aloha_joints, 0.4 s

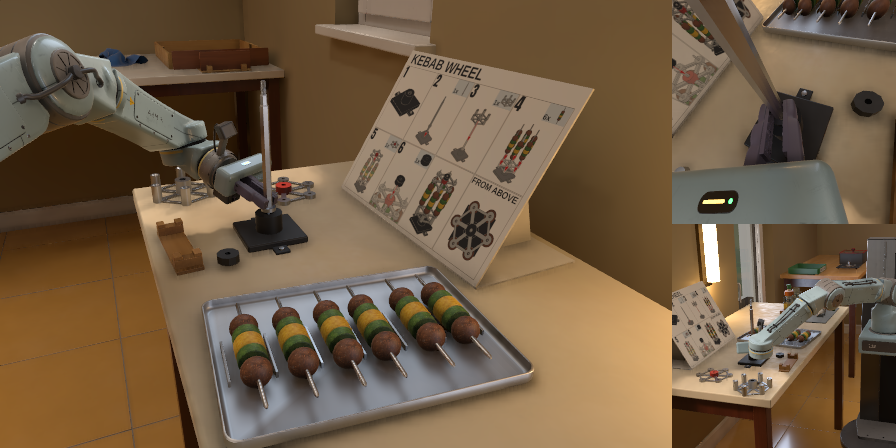R joints 25 77 -20 49 -79 114 -90, 486 -460 63, -81 -48 -32, -51 86 -1, 12. Torso joints 480. Base. Camera -280 -243 390, 83 -37 -42, -41 -91 1
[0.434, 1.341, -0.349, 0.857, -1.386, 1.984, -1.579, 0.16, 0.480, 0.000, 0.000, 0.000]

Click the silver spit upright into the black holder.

[0.440, 1.331, -0.332, 0.879, -1.366, 1.957, -1.555, 0.01, 0.478, 0.000, 0.000, 0.000]
